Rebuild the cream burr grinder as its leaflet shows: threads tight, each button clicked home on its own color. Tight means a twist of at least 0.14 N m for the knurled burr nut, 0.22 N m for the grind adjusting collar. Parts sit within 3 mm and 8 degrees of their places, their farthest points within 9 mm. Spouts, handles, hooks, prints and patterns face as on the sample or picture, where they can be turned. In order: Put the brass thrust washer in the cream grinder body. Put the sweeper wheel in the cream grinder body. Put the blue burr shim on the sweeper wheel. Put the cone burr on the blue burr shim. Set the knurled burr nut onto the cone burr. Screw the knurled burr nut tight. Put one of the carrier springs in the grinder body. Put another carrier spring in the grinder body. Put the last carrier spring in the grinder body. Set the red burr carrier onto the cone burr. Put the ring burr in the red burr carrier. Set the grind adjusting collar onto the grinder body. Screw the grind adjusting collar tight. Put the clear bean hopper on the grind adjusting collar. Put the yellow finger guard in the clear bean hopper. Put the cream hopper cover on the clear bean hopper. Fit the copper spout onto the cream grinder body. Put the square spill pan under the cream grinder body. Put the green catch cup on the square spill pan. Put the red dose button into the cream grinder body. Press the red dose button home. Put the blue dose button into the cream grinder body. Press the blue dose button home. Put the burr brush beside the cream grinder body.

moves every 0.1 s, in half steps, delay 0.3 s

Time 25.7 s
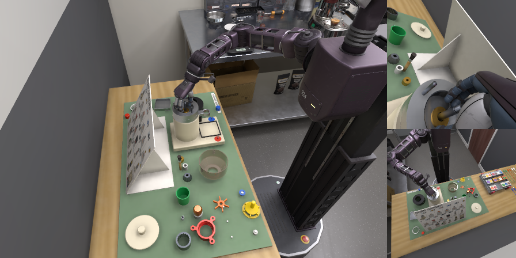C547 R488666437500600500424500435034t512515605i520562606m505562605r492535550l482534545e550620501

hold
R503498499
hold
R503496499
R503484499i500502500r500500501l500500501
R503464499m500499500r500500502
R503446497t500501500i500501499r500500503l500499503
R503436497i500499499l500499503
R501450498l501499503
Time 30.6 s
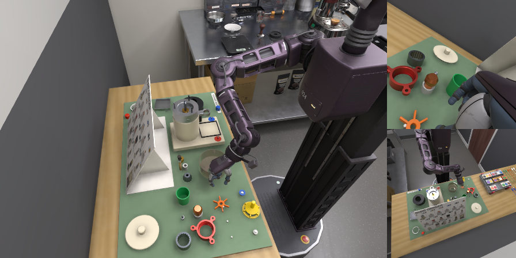C547 R522693355504597476401500484021t513516604i513563605m505536563r491534556l482532550e527625431

R503512499
hold
hold
hold
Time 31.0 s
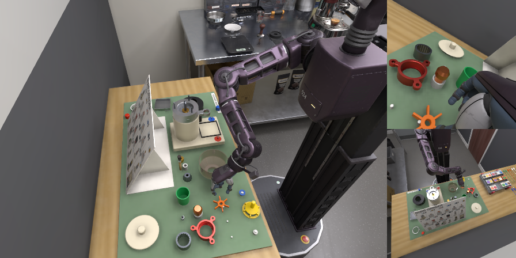C547 R523697354504597476401500486021t513516604i513563605m505536563r491534556l482532550e529630429

hold
hold
R501500503
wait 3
R504516484
R505532474
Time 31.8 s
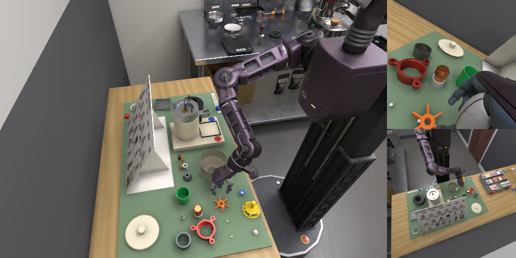C547 R523698355504597476401500486021t513516604i513563605m505536563r491534556l482532550e528630429

R506548476e518530473
R504554486499498502500e517530481
R502548496
R500536500
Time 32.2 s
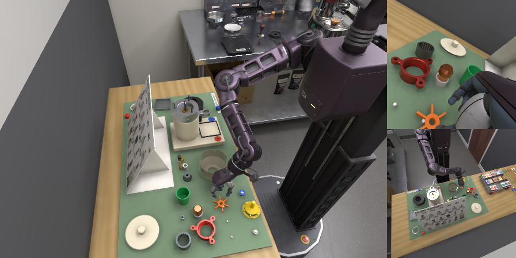C547 R523702352504597476401500486021t513516604i513563605m505536563r491534556l482532550e531633426

R502518501
hold
hold
hold
